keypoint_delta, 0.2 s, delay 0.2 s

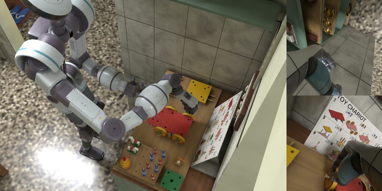R 227 1642 934, 4 99 -13, 82 -11 -56, 0, tips 21 44 153, 24 72 155, 9 55 79. L -95 1874 1320, -16 34 93, -70 -70 14, 56, tips 22 -19 153, 30 -96 155, 6 -96 154. Base. Camera 2585, -3 84 54, 100 3 0

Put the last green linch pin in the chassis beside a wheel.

R500505500496500503504500497t501512497i502488496m500500500 L500500500t500500500i500500500m500500500 B500500500
